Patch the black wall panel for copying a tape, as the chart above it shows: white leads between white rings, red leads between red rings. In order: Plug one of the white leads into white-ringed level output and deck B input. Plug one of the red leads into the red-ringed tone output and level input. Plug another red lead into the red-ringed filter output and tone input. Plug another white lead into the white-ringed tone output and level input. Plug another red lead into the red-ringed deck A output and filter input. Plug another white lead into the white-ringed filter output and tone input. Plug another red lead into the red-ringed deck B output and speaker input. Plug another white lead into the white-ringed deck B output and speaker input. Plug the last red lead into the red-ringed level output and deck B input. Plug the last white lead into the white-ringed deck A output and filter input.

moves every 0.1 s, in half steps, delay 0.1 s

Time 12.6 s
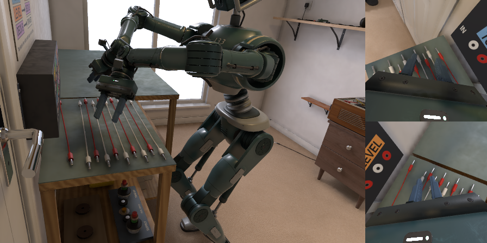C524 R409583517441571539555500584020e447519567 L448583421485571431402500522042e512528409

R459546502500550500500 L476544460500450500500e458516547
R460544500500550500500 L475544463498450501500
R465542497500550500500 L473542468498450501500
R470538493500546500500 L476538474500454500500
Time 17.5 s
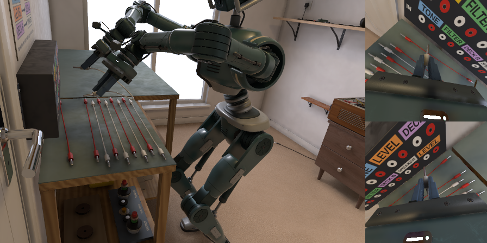C524 R410563497432571482495520598013e450513579 L436569448439572465435480573012e516519408

R517444463485456501500 L479462581511544513500
R510460466487464502500e506500526 L469482564510536511500
R495488471491476500500e500504509 L454514538507524505500
R483510475496488500500 L443538515504512503500
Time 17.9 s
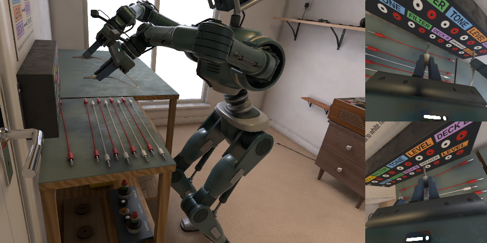C524 R413552489441568456467529590013e452512587 L431563463427568491461470587012e516518408

R478526477 L437554499
R477528480498500501500 L439556494
R483522484 L453544494
R487514491 L467530496
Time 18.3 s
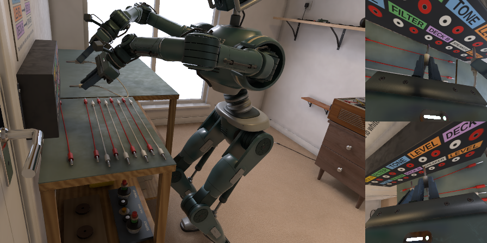C524 R408557485443567453464531588013e450515585 L418573464426567494464469588012e510525412

L485514496
R499502498 L496506500
hold
hold
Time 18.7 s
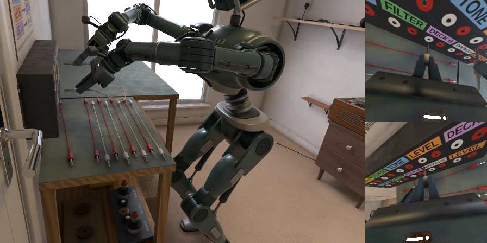C524 R407558484443567453464531588013e449516583 L415576463426567493464469588012e508527413

hold
R488500495 L493500495
R478500491 L484502490
R474502488 L479502488
R478500491 L478500491
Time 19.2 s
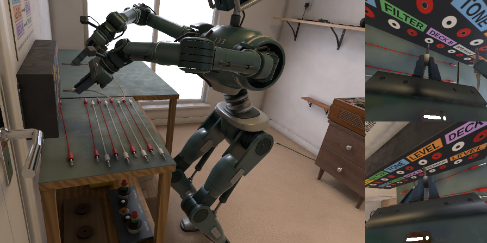C524 R405558483443567453464531588013e449516582 L414576463426567493464469588012e508528414

R479500493 L478498491
R476500492 L478500491
R473500491 L474500488
R471500490 L472500487
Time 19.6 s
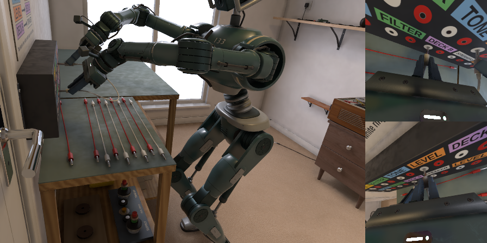C524 R400558481443567453464531588013e448517579 L409576461426567494464469588012e507529415

R467502487 L466502485
R468502489 L468502484499500503500
R465502488 L463502484
R472502489 L469502486
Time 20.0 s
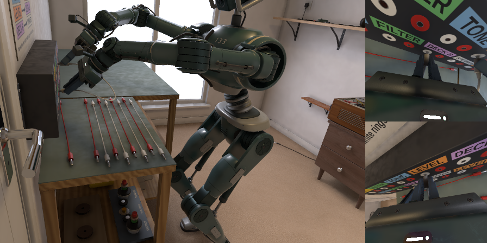C524 R397558479443568453464531588012e448518576 L406576459427568494464469588012e505529417

R479502493
L477500489
hold
hold
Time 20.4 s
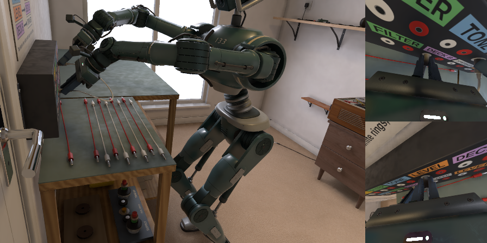C524 R396558479444568453464531588012e448518575 L405576459427568494464469588012e505529418

hold
hold
hold
R487500495 L486500494
R495500498497500504514 L494498496500498504514
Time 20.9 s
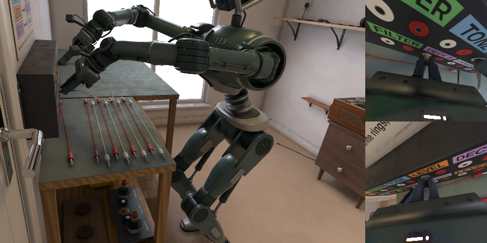C524 R396558479444568453464531588012e448518575 L405576459427569494464469588012e505529418

L496498497
R499502498
hold
hold
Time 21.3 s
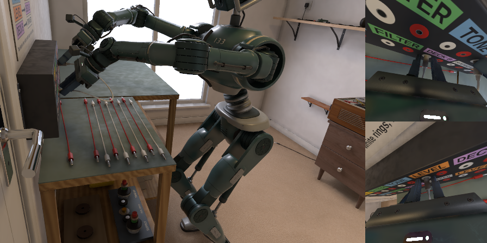C524 R395558478443567453464531588026e448518576 L404576458426567493464469588026e505529417

hold
R501500502 L502500499
R507496505 L514490502
R516488510502500499500 L529478504
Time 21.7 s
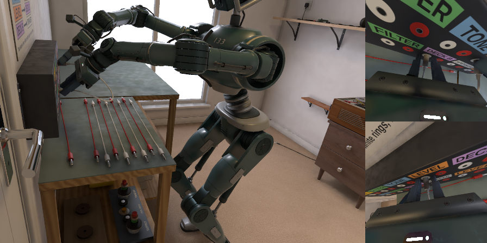C524 R395558479443567453464531588026e448518576 L404576458426567493464469588026e505529417

R528476517 L551458509
R536470525 L570446511499500498500
R544466530e515474535 L584436513
R545466534501500497497 L588434513e547450468
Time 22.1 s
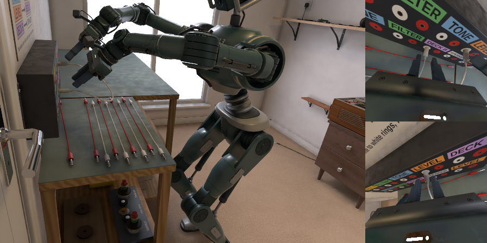C524 R401553483443567453464531588026e449516580 L416567460426567493464469588026e510524412

R552474539503504496500 L591444509498498496500
R559490549504510498500 L592460502497492495500
R569514564507518501500 L594486492496482493500
R579534575511524499500 L595506485494476492500
